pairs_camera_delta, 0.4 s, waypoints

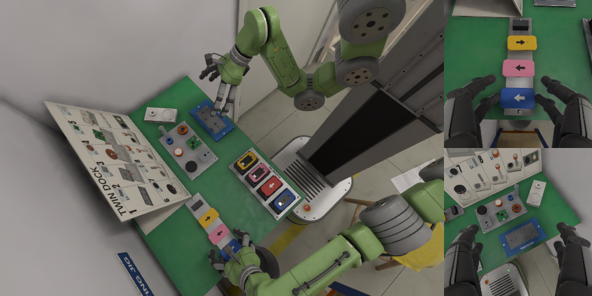R -30 -171 732, -50 48 72, -25 -88 41, 126, tips 18 -74 147, 18 74 147, -18 74 147, -18 -74 147. L 19 300 699, -32 -7 94, 76 -61 21, 76, tips 18 46 147, 18 -46 146, -18 -39 147, -18 39 147. Base. Camera 798, -3 -36 -93

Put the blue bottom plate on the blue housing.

R: position x=+0 y=+0 z=+0 index index_x=+0 index_y=+0 index_z=+0 middle middle_x=+0 middle_y=+0 middle_z=+0 | L: position x=-1 y=-3 z=-8 grip=-1 thumb thumb_x=+0 thumb_y=+0 thumb_z=-1 index index_x=+0 index_y=+0 index_z=+0 middle middle_x=+0 middle_y=+11 middle_z=+0 ring ring_x=+0 ring_y=-12 ring_z=-1 | base forward=+0 left=+0 turn_left=+0.0
